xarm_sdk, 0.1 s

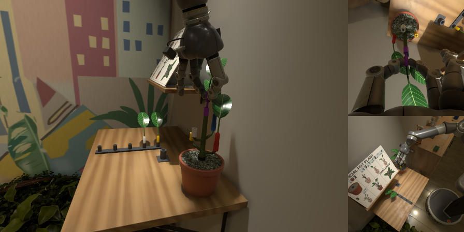R 731 319 309, 29 25 -93, -53 84 6, 5, tips 0 -15 175, 30 95 176, 0 14 178, -30 95 176. Camera 639 -162 368, 0 96 -26, 100 1 5
arm.set_servo_cartesian([730.7, 319.5, 308.5, 176.5, 22.1, -149.0])
arm.set_gripper_position(29)
arm.move_thumb(0.0, -14.9, 174.7)
arm.move_index(30.3, 94.8, 176.0)
arm.move_middle(0.0, 13.6, 177.7)
arm.move_ring(-30.3, 94.9, 176.1)

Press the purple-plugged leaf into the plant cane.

arm.set_servo_cartesian([730.8, 319.6, 303.3, 176.4, 22.1, -149.0])
arm.set_gripper_position(0)
arm.move_thumb(0.0, 16.0, 156.9)
arm.move_index(30.3, 94.9, 175.9)
arm.move_middle(0.0, -34.9, 144.2)
arm.move_ring(-30.3, 95.0, 176.0)
